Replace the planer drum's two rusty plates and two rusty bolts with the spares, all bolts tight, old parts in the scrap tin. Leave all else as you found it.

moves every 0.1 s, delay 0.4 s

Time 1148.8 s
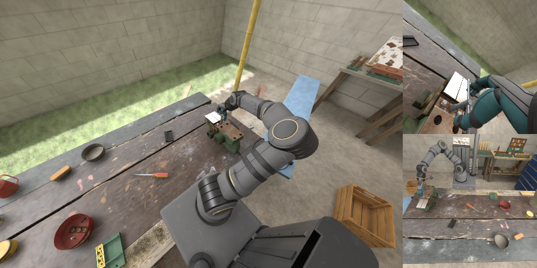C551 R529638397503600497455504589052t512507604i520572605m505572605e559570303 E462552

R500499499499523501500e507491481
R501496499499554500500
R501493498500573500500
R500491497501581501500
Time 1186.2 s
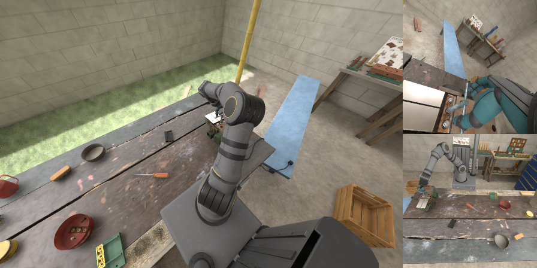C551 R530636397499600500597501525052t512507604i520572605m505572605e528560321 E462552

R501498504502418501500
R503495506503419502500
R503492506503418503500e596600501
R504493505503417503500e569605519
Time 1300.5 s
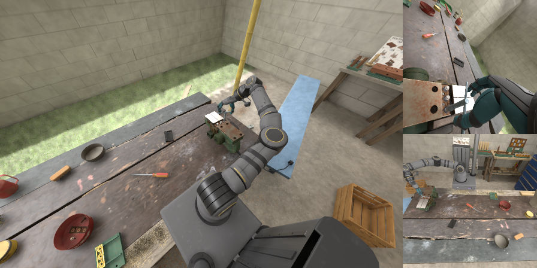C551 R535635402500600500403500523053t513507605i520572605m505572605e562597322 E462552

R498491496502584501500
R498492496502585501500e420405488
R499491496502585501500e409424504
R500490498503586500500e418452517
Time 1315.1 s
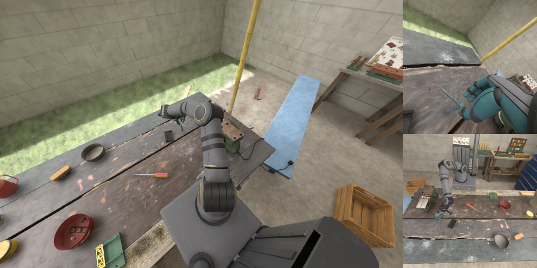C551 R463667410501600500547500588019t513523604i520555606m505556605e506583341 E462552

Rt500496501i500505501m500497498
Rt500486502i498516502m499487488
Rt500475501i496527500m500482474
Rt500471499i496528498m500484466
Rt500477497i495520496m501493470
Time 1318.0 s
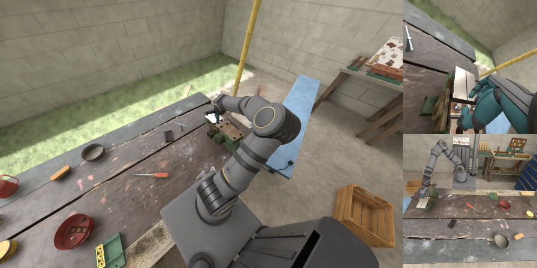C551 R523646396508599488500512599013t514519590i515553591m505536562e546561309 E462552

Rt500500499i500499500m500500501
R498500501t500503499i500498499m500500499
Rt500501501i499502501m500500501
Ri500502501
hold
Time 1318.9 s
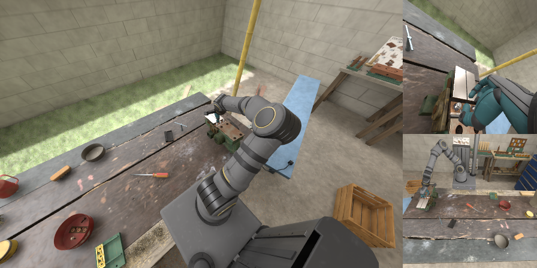C551 R523646396508599488500512599007t514525591i515554592m505536562e546561309 E462552

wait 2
R500505500497500498500
R500510500495500496500
R500514500493500495500
R500515500494500496500
R500515499496500497500
R500514498
R500511498
hold
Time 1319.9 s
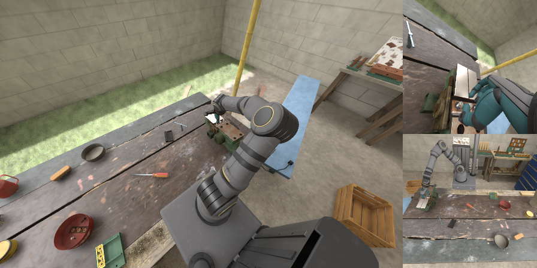C551 R523649395510598484500516599008t514525591i515554592m505536562e546562312 E462552

hold
Rt500502500i500497500
Rt500505500i500495500
hold
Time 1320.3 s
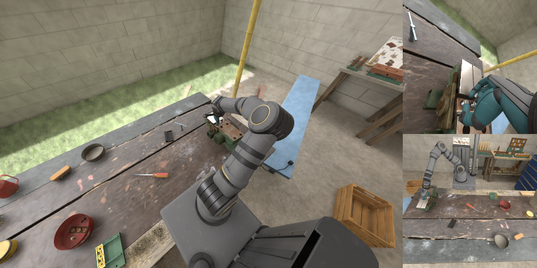C551 R524653395513597481501519598008t514525591i515554592m505536562e545564314 E462552

Ri500495500
Rt500497500i500495500
Ri501495500
Rt500500499i500498499
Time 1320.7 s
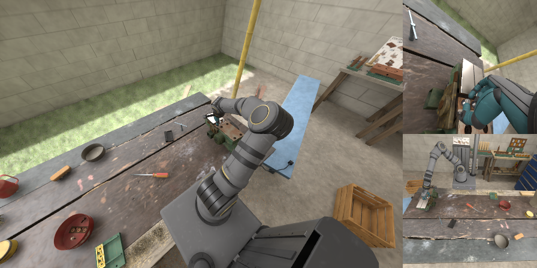C551 R524654395513597481501519598004t514527591i515552592m505536562e545564314 E462552

Rt501502498i501499498m500500498
Rt500504499i500498499m500500497
hold
Rm500500497
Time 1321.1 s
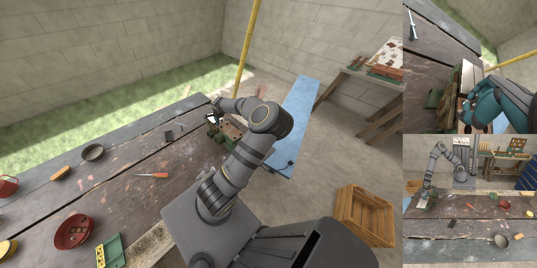C551 R524653395513597481501519598003t514526591i515547592m505536562e545564314 E462552

Rt501503499
hold
hold
hold
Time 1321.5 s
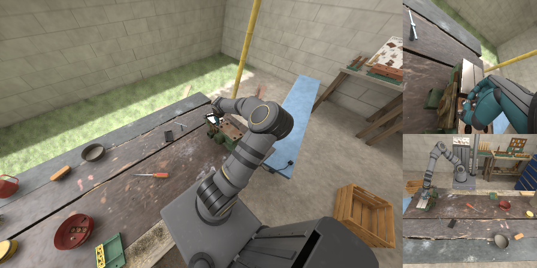C551 R524653395513597481501519598002t514527591i515548592m505536560e545564314 E462552

hold
hold
R499500499499484504500e520513495
R499500499498468508500
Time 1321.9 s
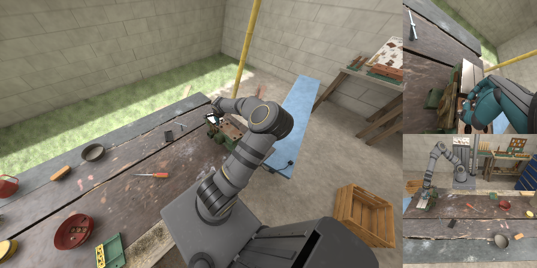C551 R524653395513597481501519598002t515527591i515547592m505536558e545564314 E462552

R500500499498453511500
R501500499499447512500
R501499499500445512500e548566495
R500499498501446512500t500503499i501497498m500501499
R500500498501459509500
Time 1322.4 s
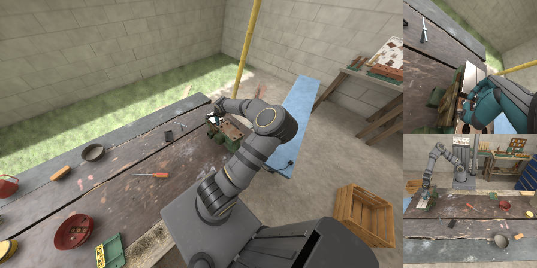C551 R523653394512597481483521596002t515527591i515548592m505536558e549566314 E462552

hold
Rm500500499
hold
Rt500502499i500498499
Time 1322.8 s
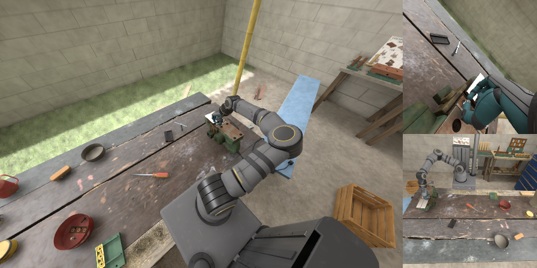C551 R523653394510599486433517572002t514528590i516547592m505537557e564583312 E462552

hold
Rm500500501
R499498501
R499497501
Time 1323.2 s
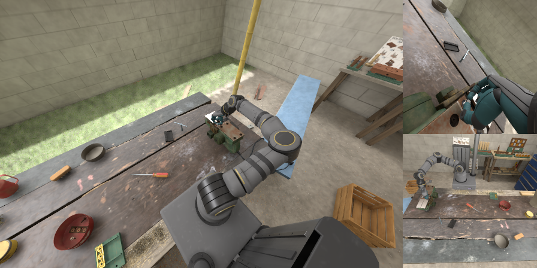C551 R523653394508599488422514561002t514528590i516547592m505537556e566591313 E462552

R499495501
R499494501
R499493501
R499493501
R499493501
R499494501
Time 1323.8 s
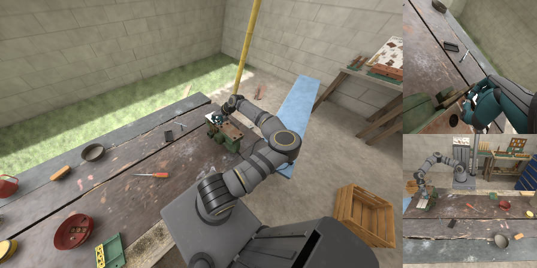C551 R523653394508599488422514561002t514528590i516547592m505537557e566590313 E462552

hold
hold
hold
hold
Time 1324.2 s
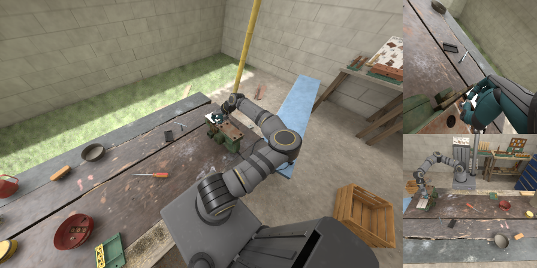C551 R523651394508599488422513562002t514528590i516547592m505537557e566590313 E462552

R498493500500501500500
R496488499500503500500
R495486499500506500500
R494489498501509501500
R493493498501512501500
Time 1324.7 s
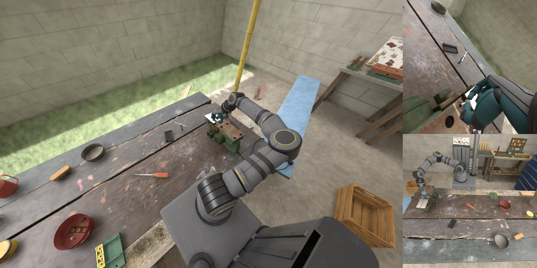C551 R523650394508599488422513562002t514528590i516547592m505537557e566589313 E462552

R492495497502515501500
R492497497502516501500e498484490
R491497497502517501500e496482490
R490498497502517501500e494480491
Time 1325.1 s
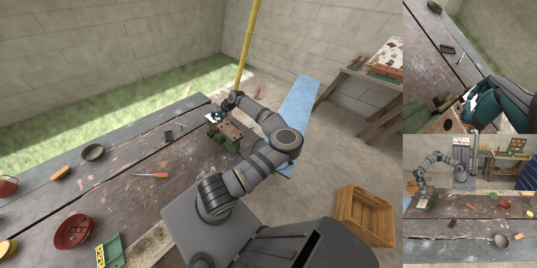C551 R522646394507599488425513565002t514528590i516547592m505537557e565586312 E462552

R490498497502518501500e490477492
R489498496502518501500e487474492
R489498496502518501500e484473493
R489498496502518501500e482472493
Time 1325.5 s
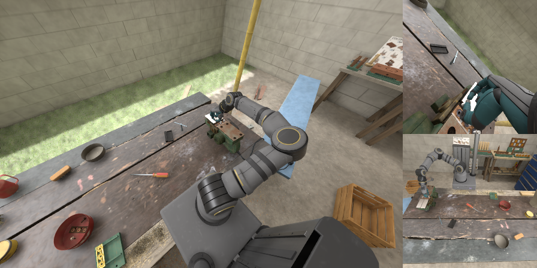C551 R520645393505599489436511576002t514528590i516547592m505537557e565582309 E462552

R490498497502518501500e479471494
R490498497502518501500e475470495
R490498497502518501500e472470496
R490499496502518500500e468470496
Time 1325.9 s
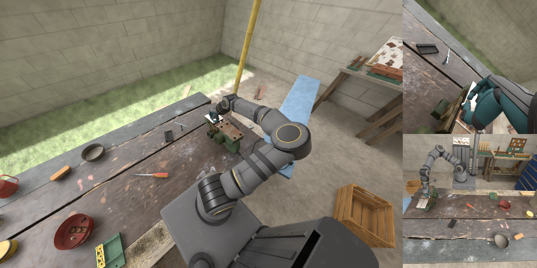C551 R517645392502600491452509587002t514528590i516547592m505537557e561574306 E462552

R490499496502518500500e466471497
R491501497502518500500
R491501497502518501500
R491502497502518501500
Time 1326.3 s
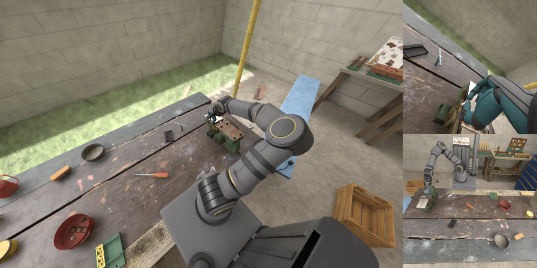C551 R514644391499600493469507595002t514528590i516547592m505537557e554565305 E462552

R491502497503517501500
R489504496502516500500
R487508495502514500500
R482518493502512500500
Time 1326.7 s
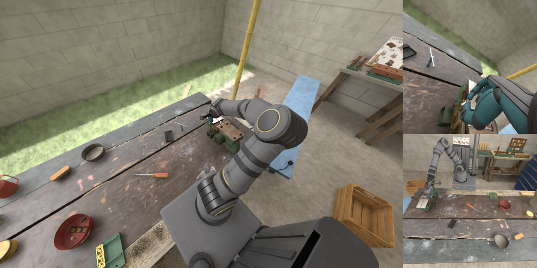C551 R511645390498600495488505599002t514528590i516547592m505537557e544557304 E462552

R480529491502510500500e480501516
R478537490502509500500e491509524
R478542490502508500500
R478544490502508500500
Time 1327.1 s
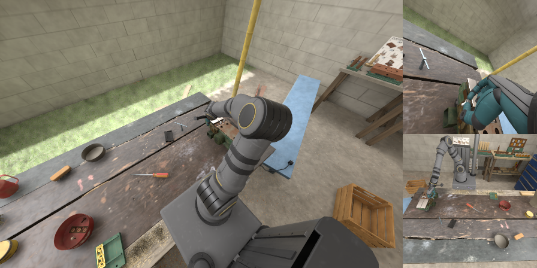C551 R508646389496600498505503600002t514528590i516547592m505537557e533552304 E462552

R478544490502508500500
R479545490502508500500
R479544490502508500500
R481543491502507500500
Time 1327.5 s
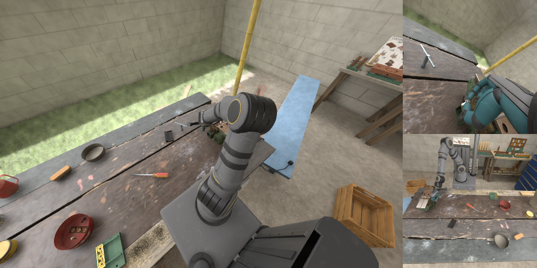C551 R502656386497600499515501599002t514528590i516547592m505537557e528553310 E462552

R484541492501506500500
R489537494501504500500
R493531496
R497520498
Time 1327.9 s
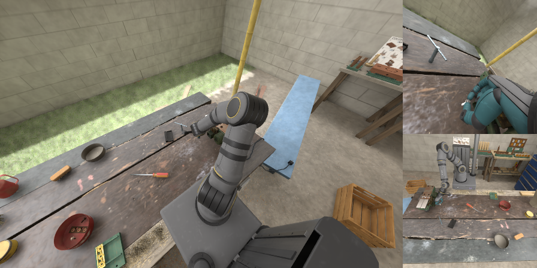C551 R496669383497600501523499597002t514528590i516547592m505537557e530562322 E462552

R499511500
hold
hold
hold
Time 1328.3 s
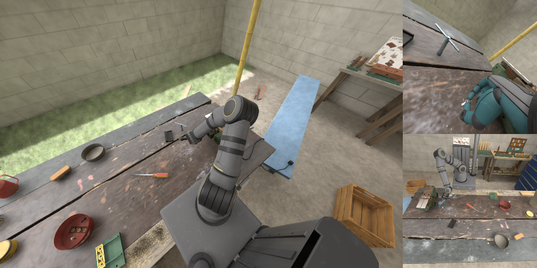C551 R492681380497600503528498596002t514528590i516547592m505537557e530571331 E462552

hold
hold
hold
hold
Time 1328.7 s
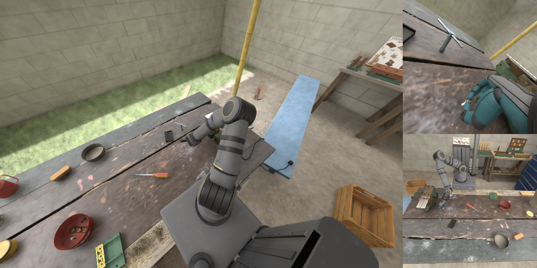C551 R492684380497600503528498596002t514528590i516547592m505537557e530574333 E462552

R499503499498500499500
R499506499497500499500
R499508499497500499500
R500507500498500499500
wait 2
R500502500
hold
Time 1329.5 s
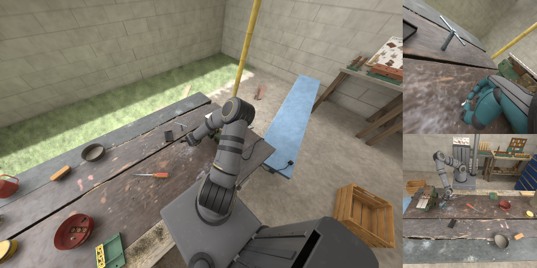C551 R492685380498600500528500596002t514528590i516547592m505537557e529575334 E462552

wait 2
R500501500t501503499
R500500500t501502500
Rt500501500i500499500
Rt500499500i500501500
Rt500498500i500502500
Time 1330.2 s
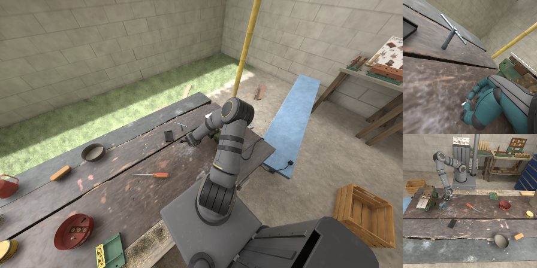C551 R492686380498600500528500596002t514528590i516547591m505537557e529575334 E462552

Rt500497500i500503500
Rt500497500i500503500
Ri499505500m500500502
Rt500499500m500500503
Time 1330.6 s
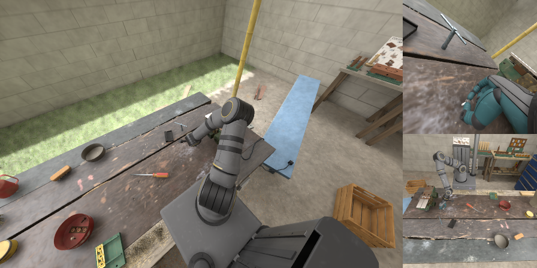C551 R492686380498600500528501596002t514527590i516548591m505537557e529575334 E462552

Rm500500504
hold
hold
R501488501m500500501
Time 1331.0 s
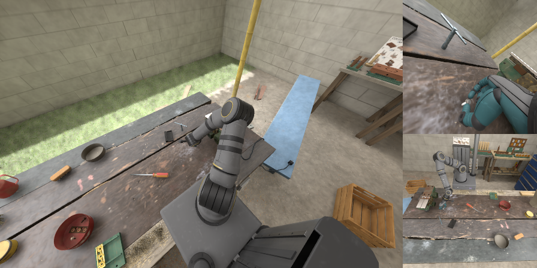C551 R492686380498600500528501596007t514524590i515552591m505537558e529575334 E462552

R502476502m500500501
R507461504499499500500
R511451507499497500500
R518440511498496499500e499456455
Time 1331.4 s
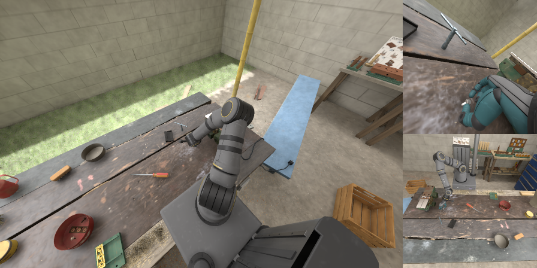C551 R492686380498600500528501596008t514524590i515554591m505537561e529575334 E462552

R523432515497494499500e497455448
R527426518497494499500e495459445
R531426520497493499500e498467449
R541437523496489498500e511482462
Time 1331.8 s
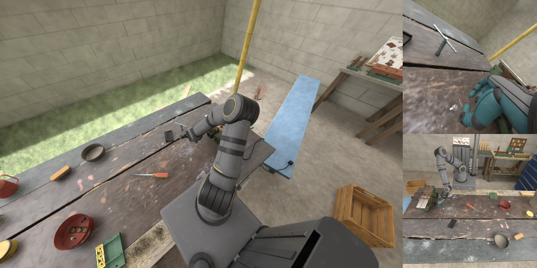C551 R494675381498600499527501596008t514524590i515554592m505537562e529568328 E462552

R552453527495485497500e528498478
R561474530494482496500e543514494
R564490530494482496500e551526504
R557501525495484497500
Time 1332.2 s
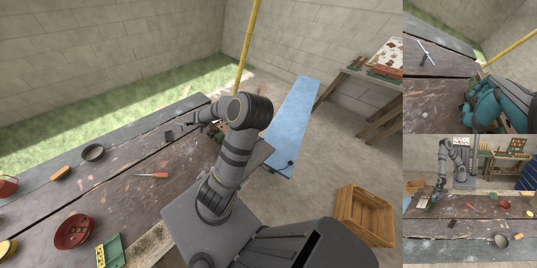C551 R502653387500600496521504598008t514524590i515554592m505537562e528555313 E462552

R545506519496487497500
R529506511497491498500
R515504506
hold
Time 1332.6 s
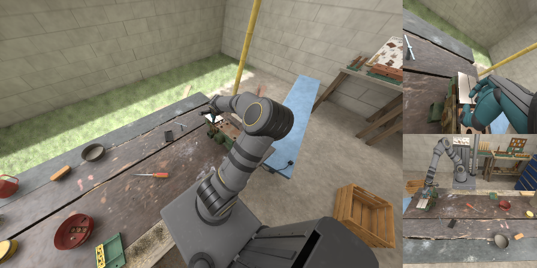C551 R519645395505599490504509599008t514524590i515554591m505537562e538556308 E462552

hold
hold
hold
hold
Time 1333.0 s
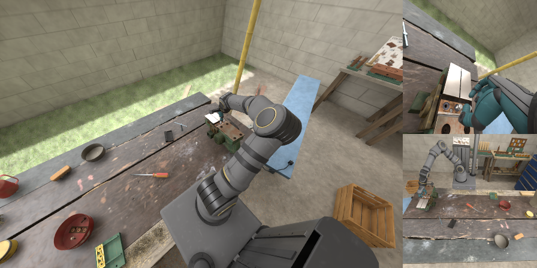C551 R529646399507599488495512599008t514524590i515554591m505537562e548563310 E462552

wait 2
R501507499501501500500
R502515498502502501500
R502520497
R501520497
R500514498
hold
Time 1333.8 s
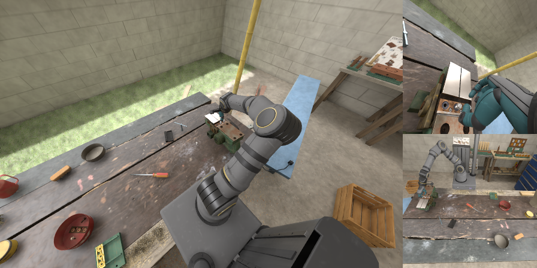C551 R529647399508599488495512599008t514524590i515554591m505537562e548563310 E462552

hold
Rt500502500i500497500
Rt501504500i501495500
hold
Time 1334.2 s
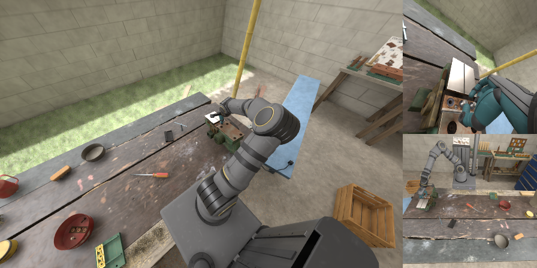C551 R530652398507599489497511599008t514524590i515554591m505537562e547563311 E462552

Ri500495500
Rt500502500i500495500
Rt500497500i501495500
Rt500498500i500499500
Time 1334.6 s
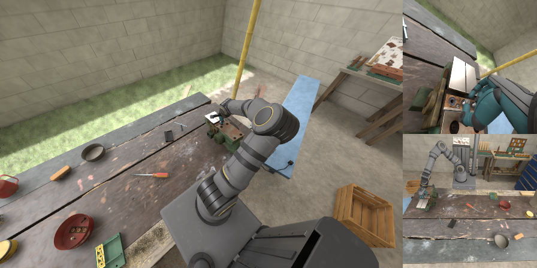C551 R530653398507599489497511599006t514526590i515552592m505537562e547564312 E462552

Rt500501499i500498498m500500499
Ri500498498m500500497
Rt500503499
Ri500497499m500500497
